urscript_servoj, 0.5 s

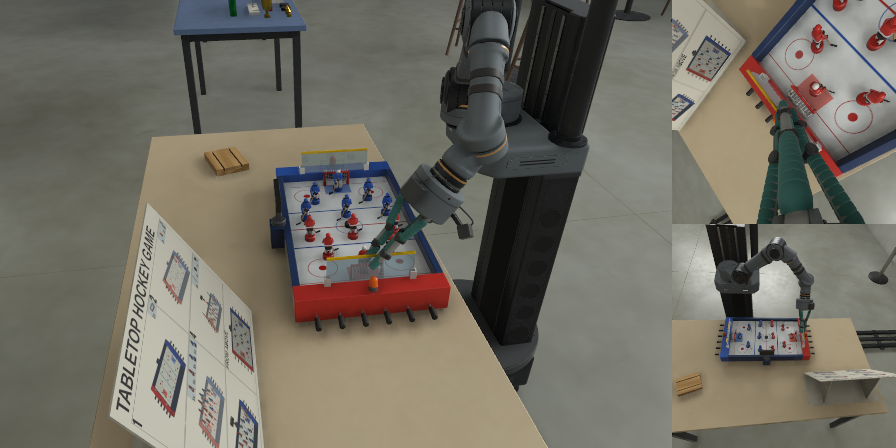R joints -38 -34 38 100 -67 52 99, 479 461 107, 59 -1 -81, -2 -100 0, 8. Torso joints 710. Base. Camera 703 1269 739, -15 -82 -55, -98 17 1
servoj([-0.6666, -0.5849, 0.6563, 1.7406, -1.1694, 0.9062, 1.7329])
rq_move(240)
set_torso([0.710])
set_base([0.000, 0.000, 0.0000])

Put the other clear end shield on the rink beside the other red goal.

servoj([-0.6623, -0.5894, 0.6686, 1.7421, -1.1775, 0.8957, 1.7517])
rq_move(255)
